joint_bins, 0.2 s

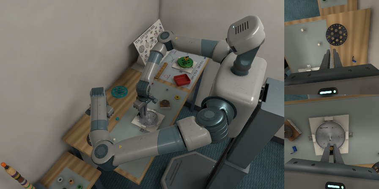R joints 83 11 -112 104 -103 69 -70, 490 23 36, -1 0 -100, 23 97 0, 14. L joints 67 39 -73 95 72 -93 -37, 632 237 108, 0 0 -100, 100 0 0, 13. Torso joints 834. Base. Camera 85 754 1139, 33 -59 -73, -87 -49 -1

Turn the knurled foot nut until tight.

122 129 135 126 125 134 195 0 128 128 128 128 128 128 128 25 128 128 128 128
